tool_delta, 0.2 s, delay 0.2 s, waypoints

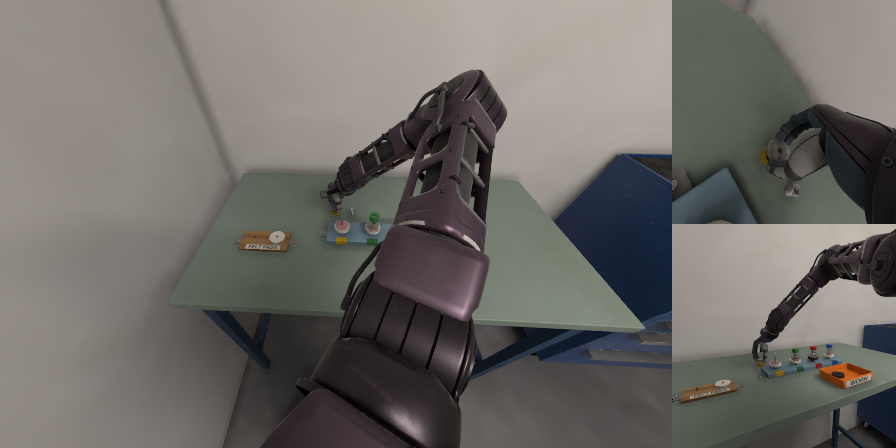R -3 486 551, 0 100 0, -35 0 94, 29, tips 13 18 104, 20 59 106, 5 60 105, -8 33 52, -18 33 47. Base. Head -61 46. Camera 1369, 0 72 69, 100 0 0

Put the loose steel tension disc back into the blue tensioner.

R501469430500500499486t500506499i499498500m500499500r500500500l500501499 B500500500
